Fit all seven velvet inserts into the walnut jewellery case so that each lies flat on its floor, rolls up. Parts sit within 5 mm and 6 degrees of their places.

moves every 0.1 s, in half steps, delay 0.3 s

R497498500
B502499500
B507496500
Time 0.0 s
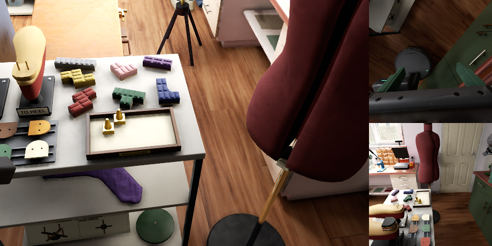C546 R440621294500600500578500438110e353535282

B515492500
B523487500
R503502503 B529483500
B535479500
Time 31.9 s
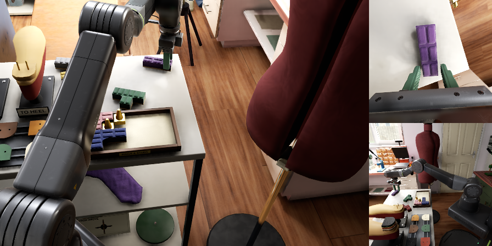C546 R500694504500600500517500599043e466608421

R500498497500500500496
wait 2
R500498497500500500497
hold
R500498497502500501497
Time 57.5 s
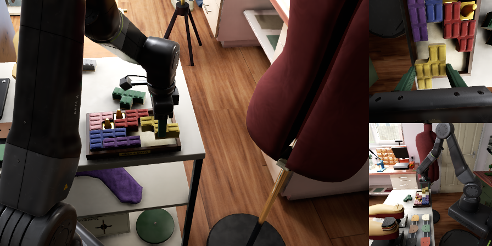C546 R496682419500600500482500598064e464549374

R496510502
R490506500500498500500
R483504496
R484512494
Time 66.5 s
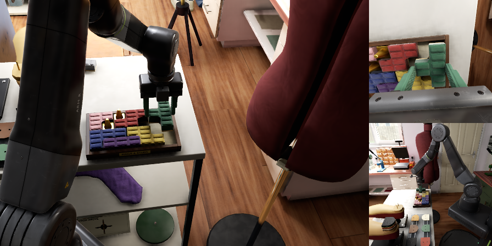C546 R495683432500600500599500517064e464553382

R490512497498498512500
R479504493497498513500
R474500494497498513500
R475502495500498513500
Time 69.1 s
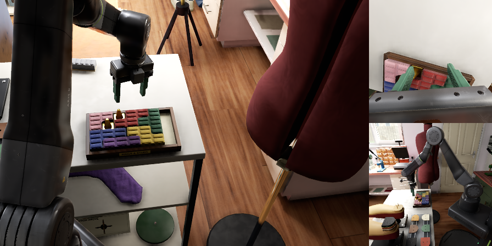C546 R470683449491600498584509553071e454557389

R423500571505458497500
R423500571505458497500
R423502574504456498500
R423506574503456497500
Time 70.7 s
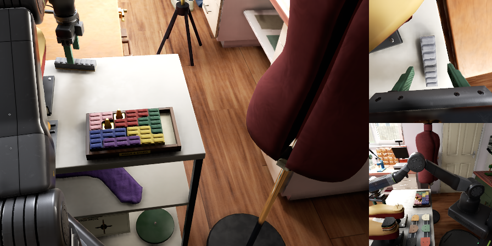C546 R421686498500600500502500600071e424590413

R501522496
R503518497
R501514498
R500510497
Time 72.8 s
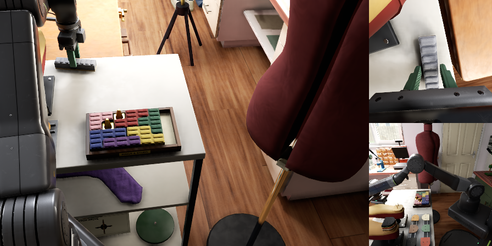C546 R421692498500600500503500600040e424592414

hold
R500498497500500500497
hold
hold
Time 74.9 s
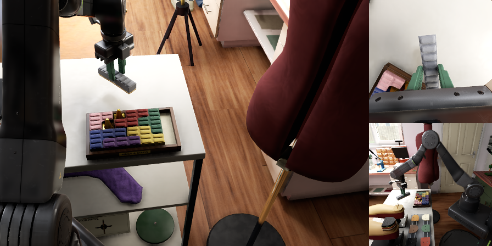C546 R464678464499600500565500576031e447561394

R587496429500540500500
R585498428498538499500
R586498431500538497500
R578498437501536498500
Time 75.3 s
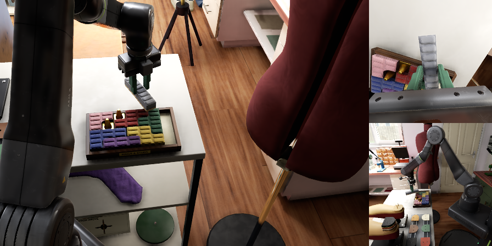C546 R482678449499600500585500553031e456556387

R560500449500528500500
R539502465498518499500
R518504484498508499500
R505504494500502500500
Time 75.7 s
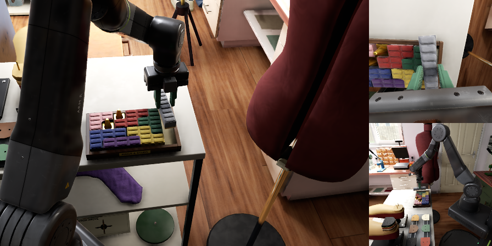C546 R501678434500600501596500526031e466553380

R500504497
R498504499
R498504499
hold
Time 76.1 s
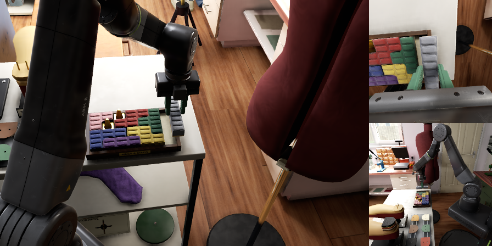C546 R506679430500600500598500518031e469553379

R501502498
hold
hold
hold
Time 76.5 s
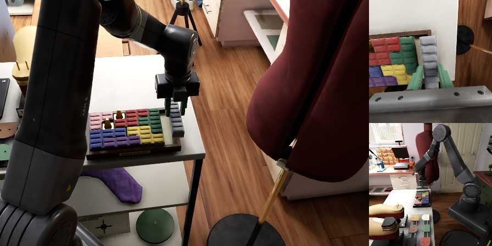C546 R506680430500600500598500518031e469553379

R485500496
R472504493500498500500
R477510494
R490516497
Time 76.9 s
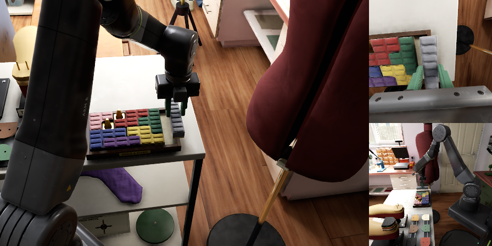C546 R506681430500600500598500518031e469553380

R495516496
R493512496
R495510496
R498512499
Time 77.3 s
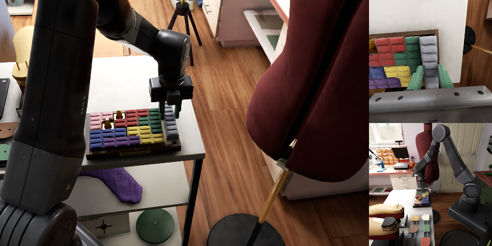C546 R502684429500600500598500519031e468553381

R500514497
R498512499
R500506497
hold
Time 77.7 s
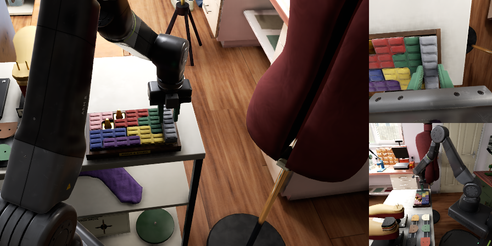C546 R502686429500600500598500519031e468555382

hold
hold
hold
R500498500500500500508
hold
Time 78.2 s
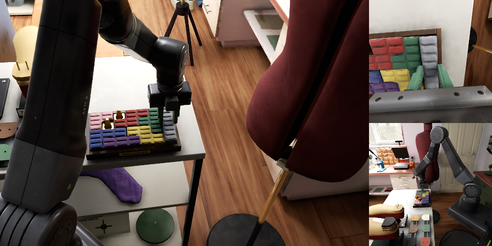C546 R502688429500600500598500519031e468556383

hold
hold
hold
hold
R500492497
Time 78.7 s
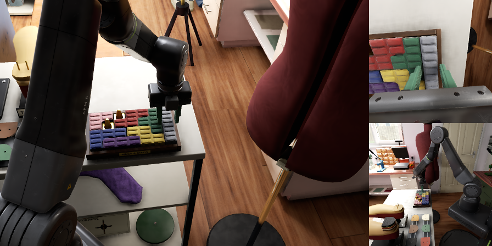C546 R502688429500600500598500519039e468556383

R500480497
R497464495
R492446494
R486436491
R480436489
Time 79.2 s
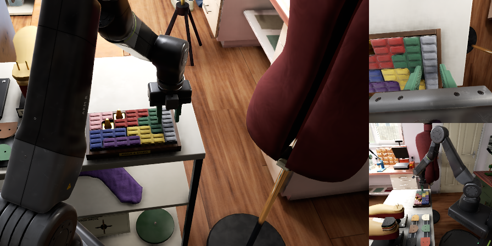C546 R502687429500600500598500519039e468555382

R472440487
R469446485
R466452482
R464460481
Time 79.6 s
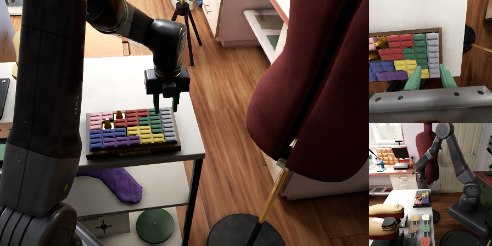C546 R499673427500600500598500519039e464548373

R469472485
R476484488
R485492493
hold
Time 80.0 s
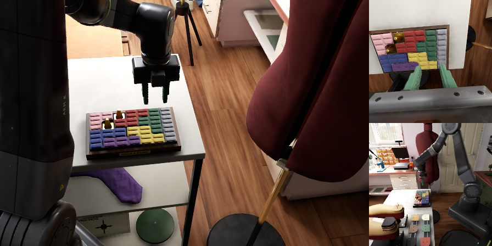C546 R491663424500600500598500519039e458542364

hold
hold
hold
R500500497
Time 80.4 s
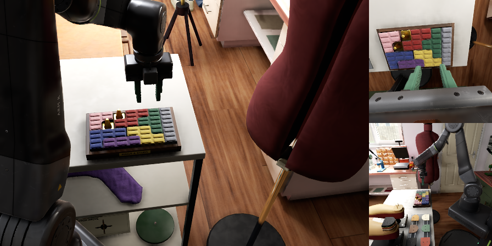C546 R488661423500600500598500519039e456541361

hold
R498500499
hold
hold
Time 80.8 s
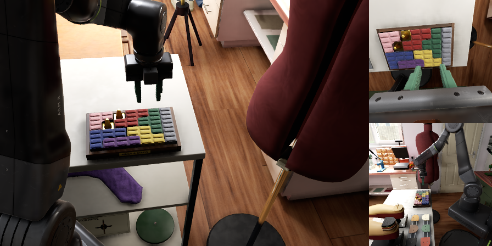C546 R488661423500600500598500519039e456541361

hold
hold
hold
hold
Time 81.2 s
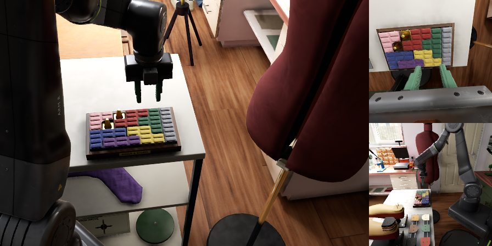C546 R488661423500600500598500519039e456541361

done
